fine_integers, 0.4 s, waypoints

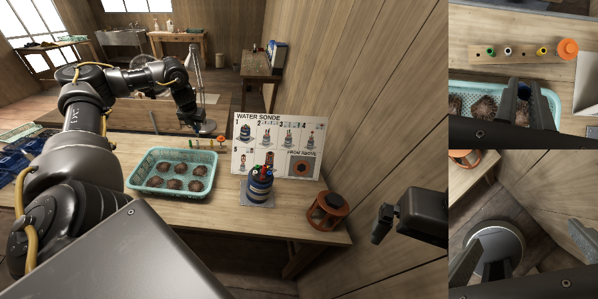R 369 -126 359, 19 -23 -95, 6 -97 25, 110. L 532 575 207, 34 17 -92, 45 -89 0, 14. Head 40 41. Camera 115 54 633, 58 49 -65, 64 -76 0
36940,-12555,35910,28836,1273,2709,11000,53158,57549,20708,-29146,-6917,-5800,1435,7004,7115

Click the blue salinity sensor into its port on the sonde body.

36918,-12533,35916,28838,1269,2713,11000,54370,41928,22026,-30307,-2747,-5999,31,7004,7115
